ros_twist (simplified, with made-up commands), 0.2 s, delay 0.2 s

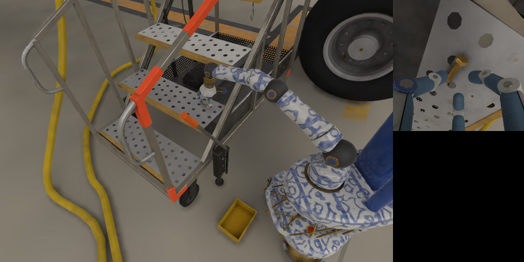R 515 -526 649, 13 -23 -96, 72 69 -7, 35, tips 0 -26 147, 22 13 146, -22 13 146. Camera 592 448 1483, 0 -67 -74, -99 9 -8

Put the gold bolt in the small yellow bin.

twist: {linear: {x: 0.003, y: -0.014, z: -0.023}, angular: {x: 0.00, y: 0.00, z: 0.00}}
gripper: {position: 0.036}
thumb: {thumb_x: 0.000, thumb_y: 0.000, thumb_z: 0.000}
index: {index_x: 0.000, index_y: 0.000, index_z: 0.000}
middle: {middle_x: 0.000, middle_y: 0.000, middle_z: 0.000}
